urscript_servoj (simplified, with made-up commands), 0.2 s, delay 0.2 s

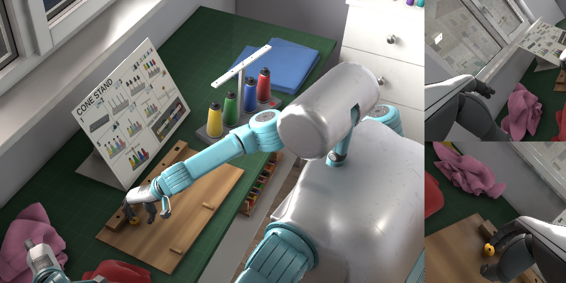R joints 78 -4 -88 66 31 -62 65, 588 106 772, 5 2 -100, 96 29 5, 38, tips 15 20 124, 24 73 125, 6 73 125. L joints 24 52 28 105 76 -80 -18, 515 459 996, 34 -14 -93, -88 31 -36, 96, tips 15 12 123, 21 -106 124, 4 -106 125. Torso joints 225. Base. Camera -173 812 2034, 43 -59 -69, -81 -59 0
right: servoj([1.3611, -0.0615, -1.5412, 1.1540, 0.5453, -1.0853, 1.1342])
right: rq_move(155)
right: set_thumb([0.015, 0.020, 0.124])
right: set_index([0.024, 0.073, 0.125])
right: set_middle([0.006, 0.073, 0.125])
left: servoj([0.4264, 0.9092, 0.4948, 1.8274, 1.3253, -1.3909, -0.3164])
left: rq_move(0)
left: set_thumb([0.015, 0.012, 0.123])
left: set_index([0.021, -0.106, 0.124])
left: set_middle([0.004, -0.106, 0.125])
set_torso([0.225])
set_base([0.000, 0.000, 0.0000])

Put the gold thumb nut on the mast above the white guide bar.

right: servoj([1.3282, -0.0726, -1.5551, 1.1316, 0.4703, -1.0672, 1.1949])
right: set_index([0.023, 0.073, 0.125])
left: servoj([0.4271, 0.9092, 0.4938, 1.8265, 1.3253, -1.3905, -0.3167])
